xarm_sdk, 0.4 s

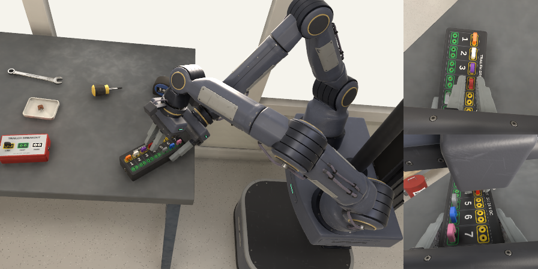R 595 28 19, 72 55 -43, 61 -79 0, 70. L 634 42 55, 36 27 -89, 61 -79 0, 15. Camera 599 616 914, -10 -58 -81, -99 0 12
right.set_servo_cartesian([595.4, 28.4, 19.4, 179.8, -64.5, 37.9])
right.set_gripper_position(540)
left.set_servo_cartesian([633.9, 41.8, 54.5, 179.7, -26.9, 37.9])
left.set_gripper_position(117)

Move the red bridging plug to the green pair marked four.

right.set_servo_cartesian([595.6, 28.2, 13.5, 179.9, -64.6, 37.7])
right.set_gripper_position(463)
left.set_servo_cartesian([634.1, 41.2, 54.7, 179.7, -26.9, 37.9])
left.set_gripper_position(1)
